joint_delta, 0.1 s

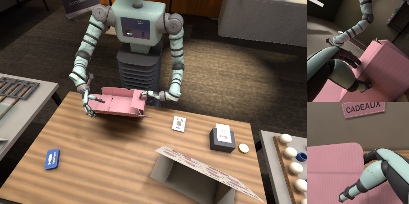R joints 44 25 -21 82 67 -56 66, 626 -66 998, 8 81 -58, 99 -10 0, 80, tips 12 -7 104, 18 86 105, 4 85 105. L joints 9 15 1 92 121 -95 -61, 408 123 863, 21 -65 -73, -1 74 -67, 44, tips 13 -11 104, 17 -68 106, 3 -68 105. Torso joints 291. Base. Camera 1068 286 1689, -62 -9 -78, -19 98 4

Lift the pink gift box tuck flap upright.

R485538503574559453515500t500500500i500500500m500500500 L500500500500499500500499t500500500i500502500m500501500 B500500500
